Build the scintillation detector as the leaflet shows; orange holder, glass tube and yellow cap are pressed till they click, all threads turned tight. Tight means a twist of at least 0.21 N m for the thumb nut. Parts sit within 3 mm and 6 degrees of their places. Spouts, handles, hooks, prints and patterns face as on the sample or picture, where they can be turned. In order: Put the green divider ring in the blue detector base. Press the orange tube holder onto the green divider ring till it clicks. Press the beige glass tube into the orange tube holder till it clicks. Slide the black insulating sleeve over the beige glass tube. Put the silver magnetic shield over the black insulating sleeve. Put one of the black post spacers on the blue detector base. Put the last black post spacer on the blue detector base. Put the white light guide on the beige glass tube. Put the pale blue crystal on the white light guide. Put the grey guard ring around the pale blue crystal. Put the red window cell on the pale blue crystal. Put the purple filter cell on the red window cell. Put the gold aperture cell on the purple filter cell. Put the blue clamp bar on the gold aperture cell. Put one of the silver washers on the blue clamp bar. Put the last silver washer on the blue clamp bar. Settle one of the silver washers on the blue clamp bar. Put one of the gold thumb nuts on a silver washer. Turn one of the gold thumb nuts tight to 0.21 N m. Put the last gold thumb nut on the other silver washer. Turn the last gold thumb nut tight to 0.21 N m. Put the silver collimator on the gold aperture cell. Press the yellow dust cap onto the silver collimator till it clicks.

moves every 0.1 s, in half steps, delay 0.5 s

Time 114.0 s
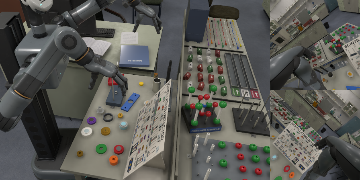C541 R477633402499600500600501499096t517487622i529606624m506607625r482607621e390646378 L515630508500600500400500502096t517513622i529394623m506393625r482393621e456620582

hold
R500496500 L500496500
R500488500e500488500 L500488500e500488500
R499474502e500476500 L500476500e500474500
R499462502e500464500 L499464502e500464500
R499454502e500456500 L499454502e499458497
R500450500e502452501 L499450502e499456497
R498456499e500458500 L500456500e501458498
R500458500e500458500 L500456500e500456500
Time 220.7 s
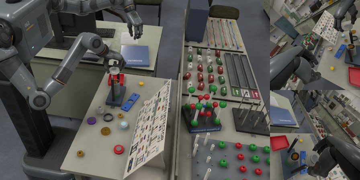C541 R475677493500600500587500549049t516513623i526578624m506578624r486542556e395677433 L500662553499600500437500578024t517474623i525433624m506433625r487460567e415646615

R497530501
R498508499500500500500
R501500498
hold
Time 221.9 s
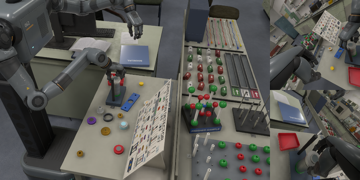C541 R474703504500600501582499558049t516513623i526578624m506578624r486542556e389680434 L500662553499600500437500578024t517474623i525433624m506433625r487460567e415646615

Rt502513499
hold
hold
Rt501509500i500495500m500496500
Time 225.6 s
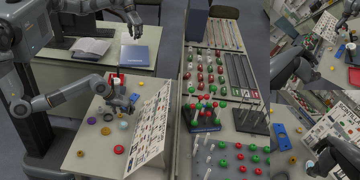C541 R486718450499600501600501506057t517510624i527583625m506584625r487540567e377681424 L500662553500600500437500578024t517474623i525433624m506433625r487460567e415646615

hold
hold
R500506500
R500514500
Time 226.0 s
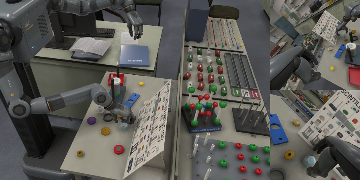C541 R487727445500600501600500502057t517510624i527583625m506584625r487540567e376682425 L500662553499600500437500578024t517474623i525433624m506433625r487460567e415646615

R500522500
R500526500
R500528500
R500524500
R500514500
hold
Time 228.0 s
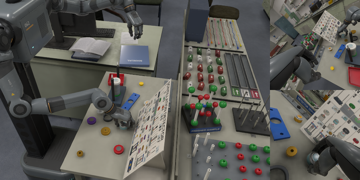C541 R487734445500600501600500502041t517517624i526574625m506574625r487540567e376682426 L500662553499600500437500578024t517474623i525433624m506433625r487460567e415646615

R501488503t501510499i500494499m500496499r500500497
R500468507r500500497
R504448524500496500500r500500497
R508438550500492500500r500500497
R513438572500488500500t501511498i499493499m500495499r500500497
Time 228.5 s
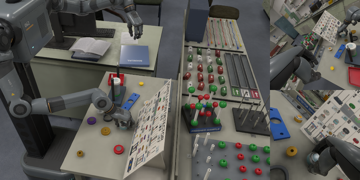C541 R487734445500600501600500502038t517518624i526572625m506572625r487540565e376682426 L500662553499600500437500578024t517474623i525433624m506433625r487460567e415646615

R515442584499486502500t501512498
R515446588499484502500t501513498m500494499r500501498
R515446591500484500500r500501498
R513448590501484498500
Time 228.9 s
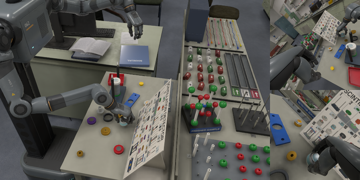C541 R488727449500600501600500504037t517518624i526572625m506572625r487540561e376682426 L500662553499600500437500578024t517474623i525433624m506433625r487460567e415646615

R511450590501482498500e546484520
R508450591500482500500r500501499e554474504
R501450591502482501500e553474503
R485452586502482501500e544476495
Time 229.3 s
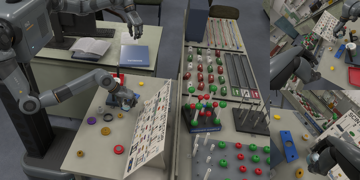C541 R491714467500600500599500515037t517519624i526572625m506572625r487541558e384681430 L500662553499600500437500578024t517474623i525433624m506433625r487460567e415646615

R462456580500480500500e527484496
R440464564500478500500e500498496
R420476543503476499500
R425496523502480501500
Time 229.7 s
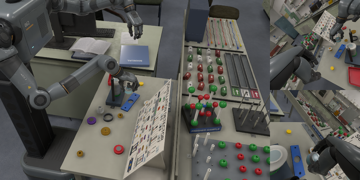C541 R493704486500600500596500527037t517519624i526572625m506572625r487542557e394678434 L500662553500600500437500578024t517474623i525433624m506433625r487460567e415646615

R450516508500486500500
R473522501
R491514499
hold
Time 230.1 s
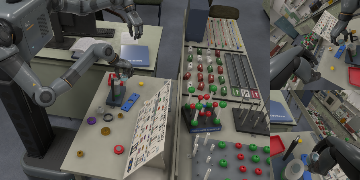C541 R484695502500600500591500542037t517519624i526572625m506572625r486542556e400675434 L500662553499600500437500578024t517474623i525433624m506433625r487460567e415646615

hold
hold
R498504499500498500500
R498508499
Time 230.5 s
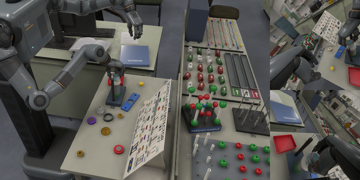C541 R474698504500600501587499549037t517519624i526572625m506572625r486542556e393677431 L500662553499600500437500578024t517474623i525433624m506433625r487460567e415646615

R500510500
R500510500
R499510502
R500508500
R500504500
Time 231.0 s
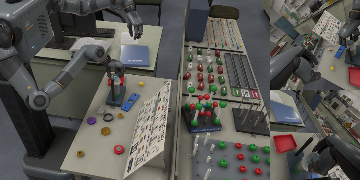C541 R474698504500600501587499550037t517519624i526572625m506572625r486542556e393678431 L500662553499600500437500578024t517474623i525433624m506433625r487460567e415646615

hold
hold
Rt500506499i500496499m500497499
Rt500499500i500499500m500499500
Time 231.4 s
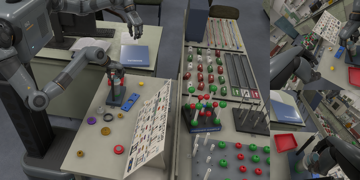C541 R474701504500600501587500550037t517519624i526572625m506572625r486542556e392678430 L500662553499600500437500578024t517474623i525433624m506433625r487460567e415646615

Ri500501500m500501500
Rt500499500i500502500m500502500
R498502499t500499500i500503500m500503500
Rt500498500i500503500m500503500
R500500500t500494500i501508500m500508500r500499504
Rt500496500i501506500r500498506
Rm500504500r500498508
hold
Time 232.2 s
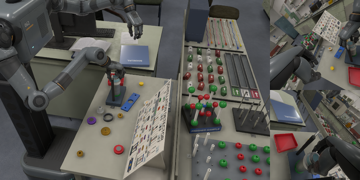C541 R474701504500600501587500550041t517517624i526574625m506573625r486542556e392678431 L500662553499600500437500578024t517474623i525433624m506433625r487460567e415646615

R500488500r500500504
R498466499
R484448495498496499500
R461442487498486499500r500500501
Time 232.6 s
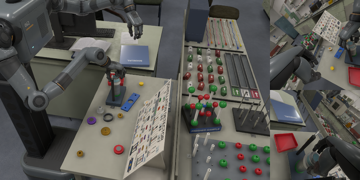C541 R474702504500600501587500550052t517512624i527581625m506581625r487541561e392678431 L500662553499600500437500578024t517474623i525433624m506433625r487460567e415646615

R441456481500476500500t500495500i501505500m500506500
R428486479500468500500t500492500i501508500m500509500
R427520472499466502500
R433544459499466502500
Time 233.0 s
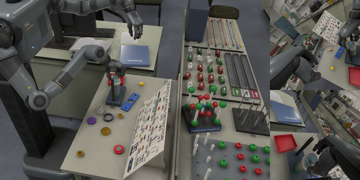C541 R474697504500600501587499550053t517512624i527581625m506581625r487540566e392678431 L500662553499600500437500578024t517474623i525433624m506433625r487460567e415646615

R449560443501470503500
R466566431501476503500
R488568423500482500500
R509568420500486500500
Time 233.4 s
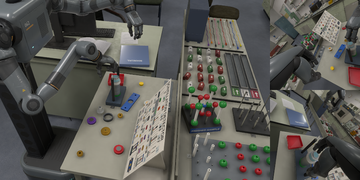C541 R461690500501600500576499565064t517507624i527587625m506587625r487540567e388677424 L500662553499600500437500578024t517474623i525433624m506433625r487460567e415646615

R525564421499490502500
R537562424499492502500
R546562429500494500500
R548562436500496500500
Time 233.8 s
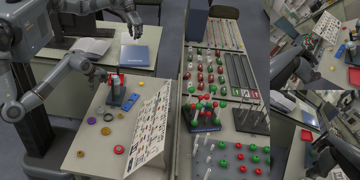C541 R451703487500600501561499579069t516504624i527589625m506590625r487540567e374675411 L500662553499600500437500578024t517474623i525433624m506433625r487460567e415646615

R540558450
R530548465500498500500
R515532481
R505514492
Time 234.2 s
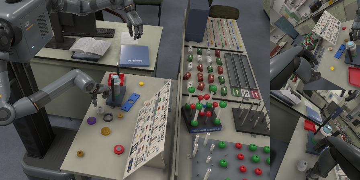C541 R457717471500600501555500584069t516504624i527589625m506590625r487540567e370670403 L500662553500600500437500578024t517474623i525433624m506433625r487460567e415646615

hold
hold
hold
R501506503
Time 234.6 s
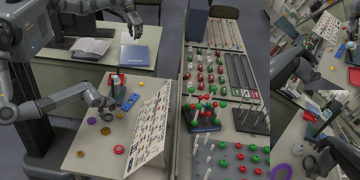C541 R465729461500600501553500585069t516504624i527589625m506590625r487540567e374668402 L500662553499600500437500578024t517474623i525433624m506433625r487460567e415646615

R501514503
R500524500
R500530500
R500522500
R500506500
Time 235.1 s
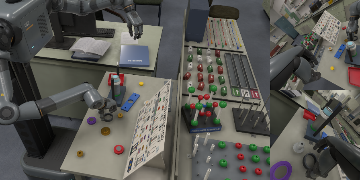C541 R465730460500600501553500585069t516504624i527589625m506590625r487540567e374669402 L500662553500600500437500578024t517474623i525433624m506433625r487460567e415646615

hold
hold
Rt500502500i500499500m500497500
Rt500504500i500496500m500495500
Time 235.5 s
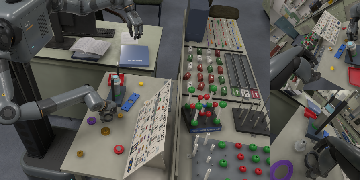C541 R465734461500600501553500585069t516504624i527589625m506590625r487540567e375670403 L500662553500600500437500578024t517474623i525433624m506433625r487460567e415646615

hold
Rt500504500i500496500m500495500
Rt500504500i500496500m500495500
Ri500496500m500495500
Rt500504500i500496500m500495500
Rt500504500i500495500m500495500
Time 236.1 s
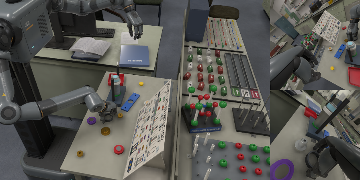C541 R465735461500600501553499585064t517506624i527587625m506587625r487540567e375670404 L500662553499600500437500578024t517474623i525433624m506433625r487460567e415646615

Rt500504500i500495500m500494500
Rt500499500i500495500m500499500
Rt500502500i500499500m500498500
Rt501507500i500498500m500497499r500500499
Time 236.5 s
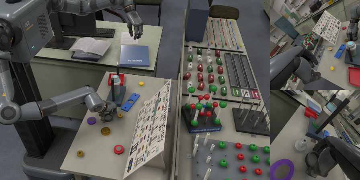C541 R465735461500600501553499585055t517510624i527582625m506581625r487540567e375670404 L500662553499600500437500578024t517474623i525433624m506433625r487460567e415646615

Rt501513499i500496499m500495498r500500497
Rt501513498i500495499m500494498
R500496500t501513499i500494499m500493499r500500497
R498476503i499493499m500493499r500500497
R495450508r500500497
R481428521500502500500r500500497
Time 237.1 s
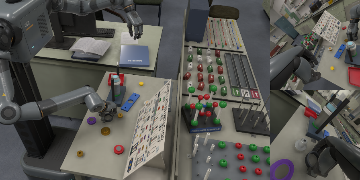C541 R465735461500600501553499585051t517511624i526578625m506579625r487540566e375670404 L500662553499600500437500578024t517474623i525433624m506433625r487460567e415646615

R468416539500504500500
R456418553500504500500r500501497
R452426567500506500500
R454434578500508500500
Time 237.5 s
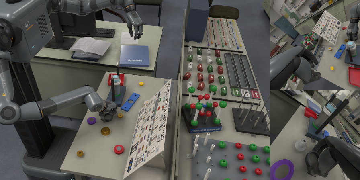C541 R465733461500600501553500585049t517513624i526578625m506578625r487540563e375669403 L500662553499600500437500578024t517474623i525433624m506433625r487460567e415646615

R465436584500510500500r500501498
R482436586500514500500e525532550
R498434587500520500500
R521436578500526500500
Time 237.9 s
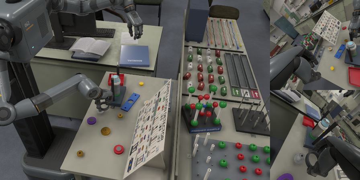C541 R459717468500600501555499584049t517512624i526577625m506578625r487541559e371668401 L500662553499600500437500578024t517474623i525433624m506433625r487460567e415646615

R541440565502532501500
R555450547502534501500
R560464532500536500500
R564482520501536498500
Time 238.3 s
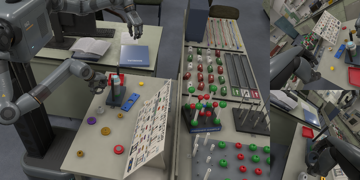C541 R451703485500600500561500579049t517512624i526577625m506578625r487542557e373673408 L500662553499600500437500578024t517474623i525433624m506433625r487460567e415646615

R564500515501534498500
R550520511498524499500
R531532511498514499500
R513526506
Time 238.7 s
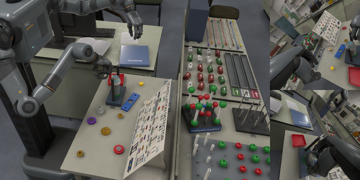C541 R459690500499600500577500563049t517512624i526577625m506578625r487542556e386677422 L500662553499600500437500578024t517474623i525433624m506433625r487460567e415646615

R503510499501502498500
R499500497 L498498499
hold
R500500500
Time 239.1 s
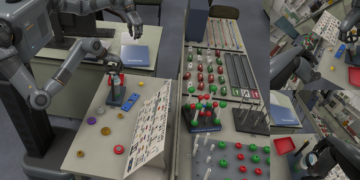C541 R472690503499600500590500543049t517512624i526577625m506578625r487542556e395677431 L500662553500600500437500578024t517474623i525433624m506433625r487460567e415646615

R500506500497500501500
R501510498t500513498r500501500
R500510500
R500510500
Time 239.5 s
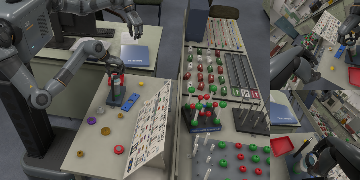C541 R474693504500600500591500541049t517512624i526577625m506578625r487542556e395677432 L500662553499600500437500578024t517474623i525433624m506433625r487460567e415646615

R500512500
R500514500
R498518499
R498522499
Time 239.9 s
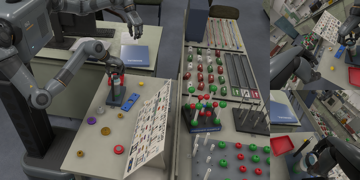C541 R474694504500600499591501540049t517512624i526577625m506578625r486542556e395677432 L500662553499600500437500578024t517474623i525433624m506433625r487460567e415646615

R500524500
R500522500
R500514500
hold
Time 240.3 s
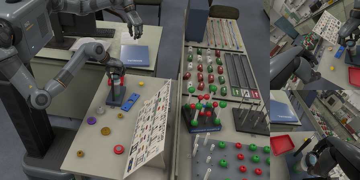C541 R474697504500600499591501541049t516512623i526577625m506578625r486543556e394677432 L500662553499600500437500578024t517474623i525433624m506433625r487460567e415646615

hold
R498502499499500502500t501510500i500496500m500495499
Rt500503500i500499500m500498500
Rt500499500i500501500m500501500
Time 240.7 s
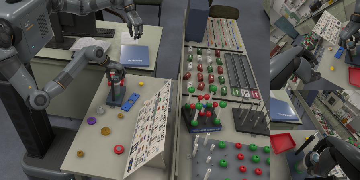C541 R474702504500600499591501541049t516512623i526577625m506578625r486543556e392678432 L500662553499600500437500578024t517474623i525433624m506433625r487460567e415646615

Rt500499500i500501500m500501500
Rt500498500i500502500m500502500
Rt500498500i500502500m500502500
Rt500495500i501506500m500507500r500499502
Rt501496500i501507500m500507500r500499505
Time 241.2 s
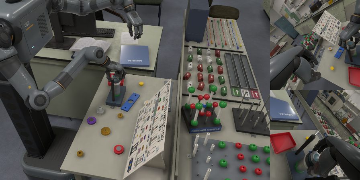C541 R474703504500600499591501541050t516512624i526578625m506578625r486543556e392678432 L500662553500600500437500578024t517474623i525433624m506433625r487460567e415646615

Rr500499505
Rr500499505
R500494500r500499505
R500474500r500499504
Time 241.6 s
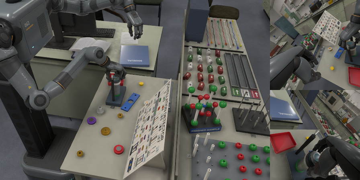C541 R474703504499600499591501541055t516509623i527580625m506581625r486543556e392678432 L500662553499600500437500578024t517474623i525433624m506433625r487460567e415646615

R494452498500498500500t500501500r500499503
R467442493500490500500
R435450482500480500500m500499500r500500501
R416480467500470500500
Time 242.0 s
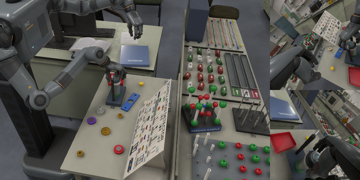C541 R474703504499600499591501541065t517506624i527587625m506587625r487541562e392678432 L500662553499600500437500578024t517474623i525433624m506433625r487460567e415646615

R412510452500466500500
R432534432502470501500
R458546413501474503500
R486548403499480502500
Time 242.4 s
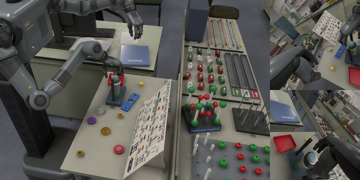C541 R469693503500600499589501545064t517506623i527587625m506587625r487540566e393678431 L500662553499600500437500578024t517474623i525433624m506433625r487460567e415646615

R509546398499488502500
R524542396502494501500
R533536397500496500500
R537534398
